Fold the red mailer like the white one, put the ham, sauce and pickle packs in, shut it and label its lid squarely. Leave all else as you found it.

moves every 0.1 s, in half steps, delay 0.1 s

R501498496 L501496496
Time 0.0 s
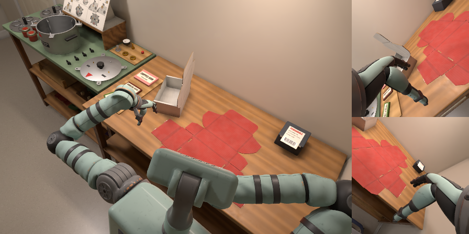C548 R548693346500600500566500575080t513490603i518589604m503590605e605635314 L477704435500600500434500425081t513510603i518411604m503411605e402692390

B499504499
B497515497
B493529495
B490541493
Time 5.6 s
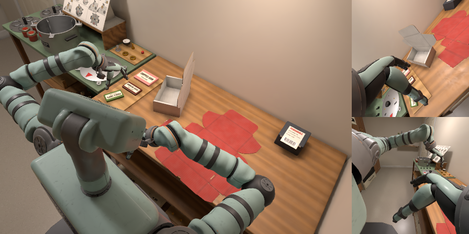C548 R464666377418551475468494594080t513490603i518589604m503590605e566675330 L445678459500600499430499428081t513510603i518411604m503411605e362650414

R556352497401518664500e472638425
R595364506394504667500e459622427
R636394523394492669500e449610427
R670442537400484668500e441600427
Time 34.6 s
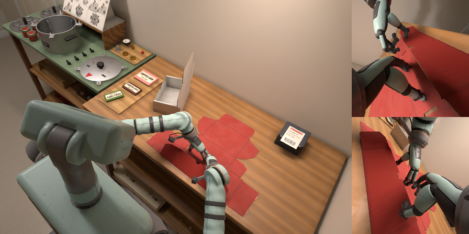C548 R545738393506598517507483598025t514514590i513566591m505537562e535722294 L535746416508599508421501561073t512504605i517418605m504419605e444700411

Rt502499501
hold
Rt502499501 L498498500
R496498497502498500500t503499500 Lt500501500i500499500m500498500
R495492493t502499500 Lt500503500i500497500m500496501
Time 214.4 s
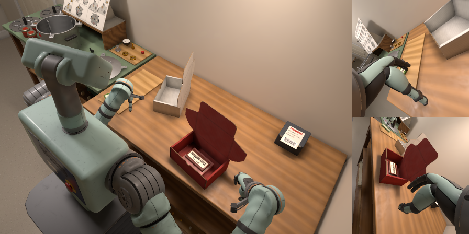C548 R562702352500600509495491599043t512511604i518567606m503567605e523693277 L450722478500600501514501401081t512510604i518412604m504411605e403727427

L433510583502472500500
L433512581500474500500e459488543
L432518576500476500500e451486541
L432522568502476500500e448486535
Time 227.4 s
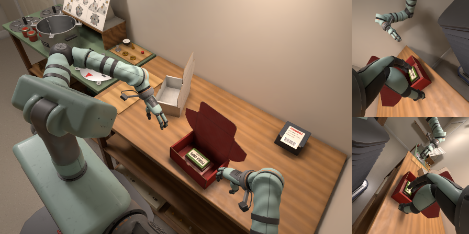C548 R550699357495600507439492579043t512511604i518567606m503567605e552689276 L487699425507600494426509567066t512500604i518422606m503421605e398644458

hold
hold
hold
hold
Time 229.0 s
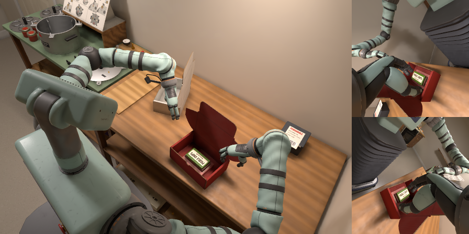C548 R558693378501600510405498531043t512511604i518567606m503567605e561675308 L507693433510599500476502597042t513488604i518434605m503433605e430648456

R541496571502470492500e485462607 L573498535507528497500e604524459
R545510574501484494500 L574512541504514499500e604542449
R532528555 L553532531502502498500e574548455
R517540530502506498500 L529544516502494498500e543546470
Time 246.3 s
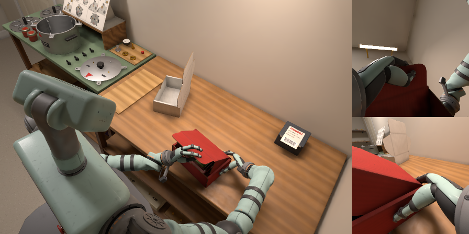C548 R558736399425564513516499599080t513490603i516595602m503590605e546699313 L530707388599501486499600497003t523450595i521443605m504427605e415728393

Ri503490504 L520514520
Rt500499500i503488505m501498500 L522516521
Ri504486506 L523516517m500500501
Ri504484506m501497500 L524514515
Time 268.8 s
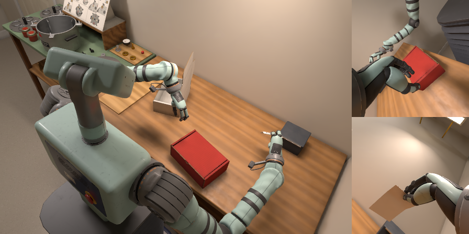C548 R603703413523545586512411544000t513535604i519543605m504543606e541718314 L511705438502600498436503577026t513480604i518442605m503441606e428680468

R418494484500462500500t502516493i499488495
R416496483502462498500
R415498485502462498500i501487494
R417498486500460500500
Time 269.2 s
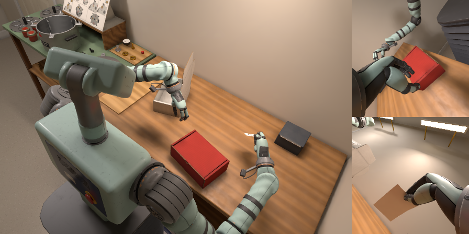C548 R584703410499545589499411545000t512535604i515543605m504543606e538718308 L511705438502600498436503577026t513480604i518442605m503441606e428680468

R417498486500460500500
R417498488502462500500e503494484
R417500488502462500500
R417500486500462498500
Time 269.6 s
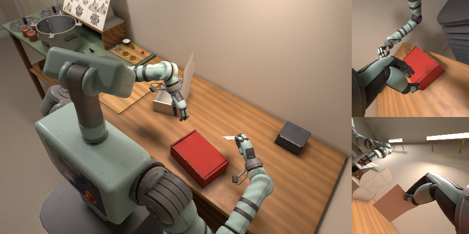C548 R567703407476546586489411544000t512535604i515543605m504542606e538718305 L511705438502600498436503577026t513480604i518442605m503441606e428680468

R417500486502462498500
R423500489502464500500
R432500491500468500500
R445498491502474498500
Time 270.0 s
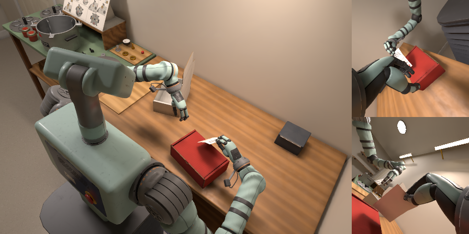C548 R546704404451546575476411539000t512535604i515543605m504542606e538717303 L511705438502600498436503577026t513480604i518442605m503441606e428680468

R458498494502480498500
R476498495500488500500
Ri502486494m500493496
hold
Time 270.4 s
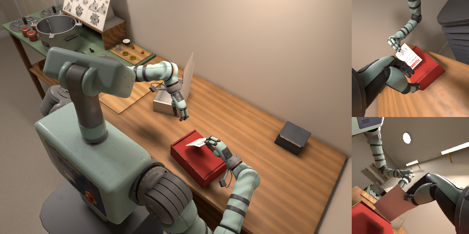C548 R539704402443545569471411535000t512535604i515543605m504542606e539717303 L511705438502600498436503577026t513480604i518442605m503441606e428680468

hold
hold
hold
R498496502
hold
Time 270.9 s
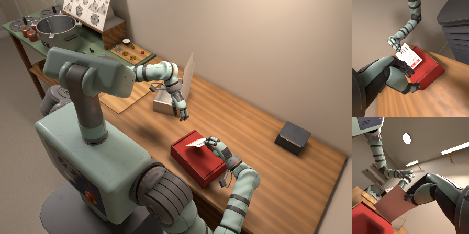C548 R539704402443545568471411535000t512535604i515543605m504542605e539717304 L511705438502600498436503577026t513480604i518442605m503441606e428680468

R498498500
hold
hold
R498500502503498496500 L503498493
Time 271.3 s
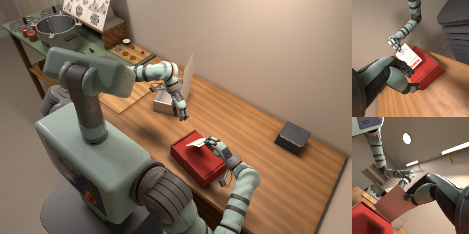C548 R539704403443545568471411535000t512535604i515543605m504542605e539717304 L511705438502600498436503577026t513480604i518442605m503441606e428680468

R499504504505494495500 L509500483
R499508504505490493500 L512504478
R499512504506490491500 L515504476
R497514504505492493500 L518504471
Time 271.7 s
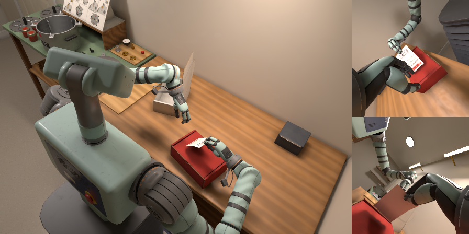C548 R539707404441545567464411529000t512535604i515543605m504542605e540717307 L514706434501600497436503577026t513480604i518442605m503441606e432681467

R498516502503494494500 L521506467
R501516496t501516493i502486493 L523508464
R504512491 L526510460
R509516487 L528514461
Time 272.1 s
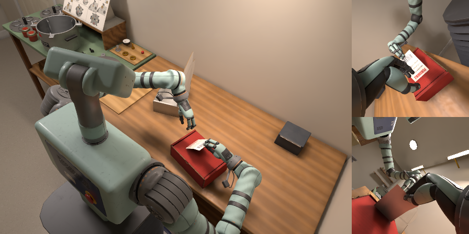C548 R539711403440546566462412527000t512535604i515543605m504542605e541717308 L519708427501600498436503577026t513480604i518442605m503441606e436682465

R509520485 L526520462
R509524485 L523526464
R509526485 L523528468
R506524489 L520530473
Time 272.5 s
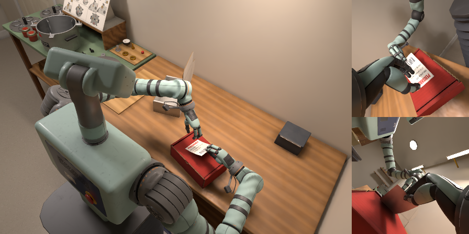C548 R542717400440546566462412527000t512535604i515543605m504542605e540717307 L526715418501600498436503577026t513480604i518442605m503441606e445686459

R504522491 L515528476
R503520493e490508510 L512526480
R501516496e487510514 L511524484
R498512498e494506509 L509520487
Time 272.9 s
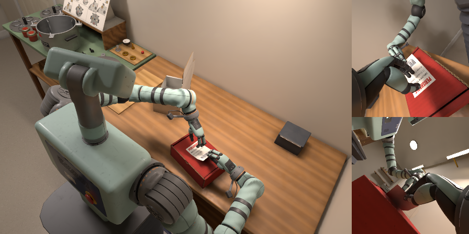C548 R544721398440546566462411527000t512535604i515543605m504542605e538718307 L530720414501600498436503577026t513480604i518442605m503441606e447688455

R498506498 L504516489
L502516492
R498498500 L498518498
L496516499
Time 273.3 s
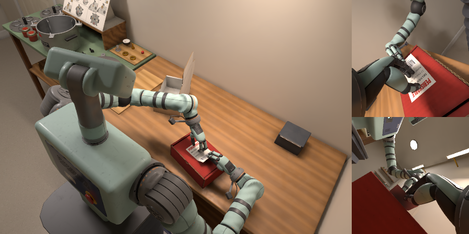C548 R544723398440546566462412527000t512535604i515543605m504542605e537719308 L531725412501600497436503577026t513480604i518442605m503441606e448691452

L496512499
L498508500
L498508502502500500500
hold
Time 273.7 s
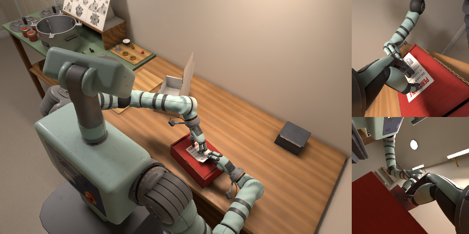C548 R544723398440546566462412527000t512535604i515543605m504542605e537719308 L531727412502600498436503577026t513480604i518442605m503442605e448692452

hold
Rt501508497i501492497m500497498
Rt499500500i500499500m500499500
Rt500499500i500501500m500501500 Lt499499501i500500501
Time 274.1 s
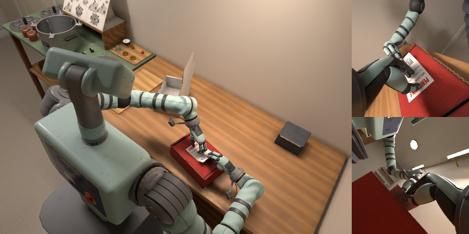C548 R544723398440546566462412527000t512534604i515543605m504542605e537719308 L531727412502600498436503577026t513480604i518442605m503442605e448692452

Rt500499500i500502500m500502500
Rt500498500i500502500m500503500 Lm501499501
Rt500497500i499503500m500503500
Rt501490500i500509500m500509500
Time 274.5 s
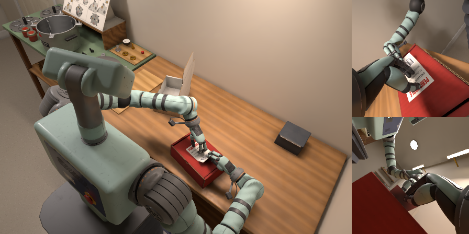C548 R544723398440546566462412527000t511532604i515545605m504545605e537719308 L531727412502600498436503577025t513480605i518442606m504442605e448692452

Rt501488500i501509500m500509500 Lt499500500
Rt501489500
Rt501492500i502503500 Lm499498500
Rt501495500i502501500 L498508502502500500500t499500499i500499499
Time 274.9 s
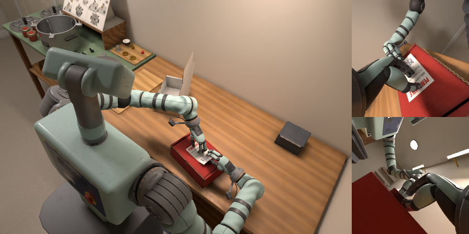C548 R544723398440546566462412527020t512521604i515554605m504554606e537719308 L531727412502600498436502577025t513480605i518442606m504442605e448692452

R498496500 L498508500504500503500
R498494500t501500500 L498508500505500505500
R498492500t501501500 L498508500507500505500t499500500m500499501
R503492496t501503500 L498506502507500505500t500496499i500501500
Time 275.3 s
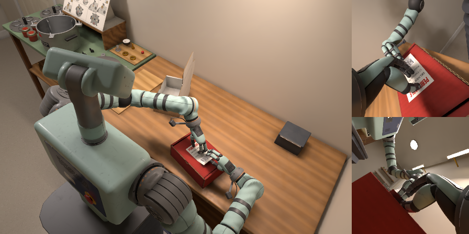C548 R544723398440546566462412527024t513518604i517554605m504554606e537719308 L531727412499600501436499577026t513480604i518441605m503441604e450691452

R509492487 Lt501490498i500505499m500502500
R517488477t500504500 Lt502484496i500509498m500504499
R523482468t500505500m499500500 Lt501486496i500509498m500505499
R526470458t500506500e509488475 Lt499509502i500496502m500499502
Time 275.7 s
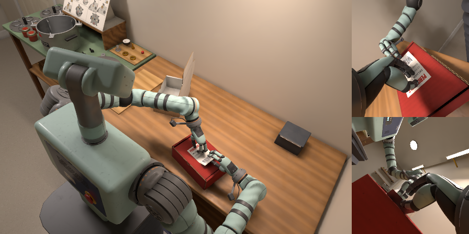C548 R546721395440546566462412527023t513519605i517554605m504554606e538718307 L531727412498600503436497577011t514469602i518447603m503444603e451690452

R526458450e496494479 Li500491503
R525448444495506495500t500507499e490494469 Li500490503m500496503
R524442438488514487500t500505499e492484446 Li500493502m500497502
R519446443486518487500t500501500 Li500493501m500497502
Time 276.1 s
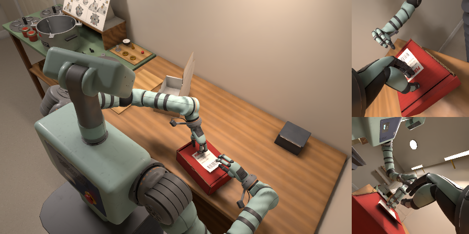C548 R552712384444550567460414531018t513524605i517554605m503554606e538716301 L532727412498600503436496577023t512479604i518444605m503442605e451690452

R515454452488520487500 Li500492501m500497502
R512462462490516490500
R508468469492512490500 Li500493501
R504478480493510493500 Lm500497502
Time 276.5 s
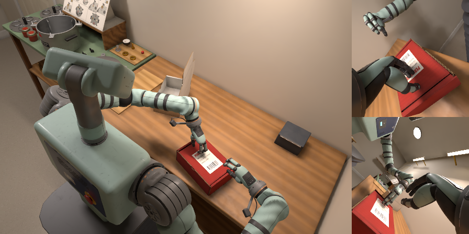C548 R556703374459561568457421544017t513524605i517554605m503554606e536711288 L531727412498600503436497577026t512480604i518442605m503442605e450690452

R502490492
Lm501496502
hold
hold
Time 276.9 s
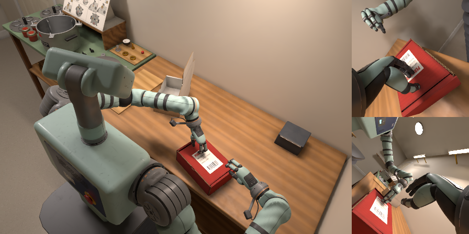C548 R557702372463563568457423547017t513524605i517554605m503554606e536710285 L532727412498600503436497577026t512480604i518441605m504442605e450690452

L496504499
L496498497
L498492498502504502500m500496502
L503484496
L509476485500504500500i500503500m500499500e518492491
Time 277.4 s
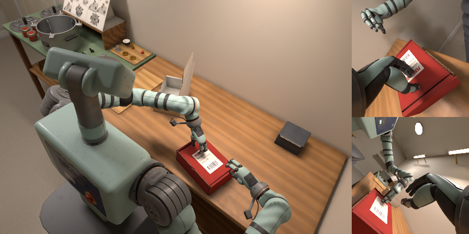C548 R557702372462563568457423547017t513524605i517554605m503554606e536710285 L532726412497600503437496578030t512480604i518436606m504440607e451689452

L515472476i500505499m500502498e525490485
L518480471m500503498
L520492469
R496498499 L517506477i500501500
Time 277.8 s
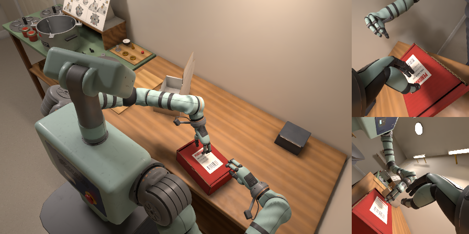C548 R557702372462563568457423547017t513524605i517554605m503554606e536709284 L535722407497600503439496579028t512480604i518440605m504440605e456687449

L509516485
L502518490
L499516496
L498514500
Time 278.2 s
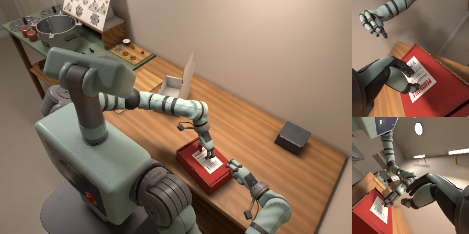C548 R557702372462563568457423547017t513524605i517554605m503554606e536710284 L538726404497600503438496579027t512480604i518441605m504441605e459688445

L498510500
hold
L496508501
Lm499499501
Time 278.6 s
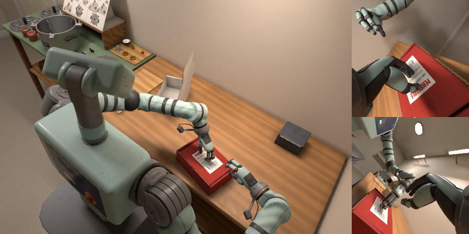C548 R557702372462563568457423547017t513524605i517554605m503554606e536709284 L539727403498600503438496579026t512480604i517442605m504442605e459689445

hold
hold
L495486505498500498500t500506500i501491501m500491501
L490462508494500497500i501489500m500489501
L474442517495500495500i500493500m500492500
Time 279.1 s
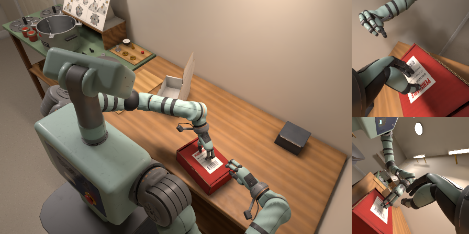C548 R557702372462563568457423547017t513524605i517554605m503554606e536710284 L538724404499600501438499579036t512484604i518436606m503435606e457688447

L455436532495500495500i500498500m500498500
L434444544t501502500i500501500m500501500
L420454554498500500500
L417458557m500501500
